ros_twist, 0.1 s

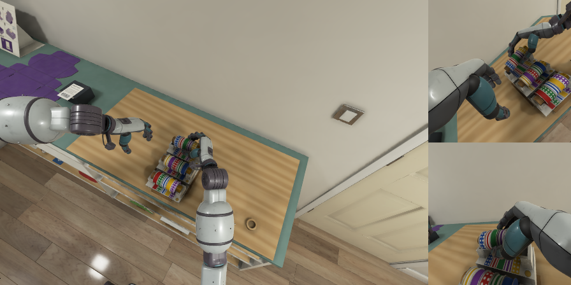R 748 36 143, 15 79 -59, 97 1 26, 52, tips 21 20 153, 30 92 155, 5 93 154. L 610 199 214, 0 0 -100, -96 27 0, 74, tips 22 -11 153, 30 -104 155, 5 -105 155. Base. Camera 280 -222 944, 55 16 -82, 42 -90 10

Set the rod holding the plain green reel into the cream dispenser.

right_twist: {linear: {x: 0.000, y: 0.000, z: 0.000}, angular: {x: 0.00, y: 0.00, z: 0.00}}
right_gripper: {position: 0.037}
right_thumb: {thumb_x: 0.000, thumb_y: -0.012, thumb_z: -0.007}
right_index: {index_x: 0.005, index_y: 0.015, index_z: 0.003}
right_middle: {middle_x: 0.000, middle_y: 0.000, middle_z: 0.000}
left_twist: {linear: {x: 0.000, y: 0.000, z: 0.000}, angular: {x: 0.00, y: 0.00, z: 0.00}}
left_gripper: {position: 0.074}
left_thumb: {thumb_x: 0.000, thumb_y: 0.000, thumb_z: 0.000}
left_index: {index_x: 0.000, index_y: 0.000, index_z: 0.000}
left_middle: {middle_x: 0.000, middle_y: 0.000, middle_z: 0.000}
cmd_vel: {linear: {x: 0.000, y: 0.000}, angular: {z: 0.00}}
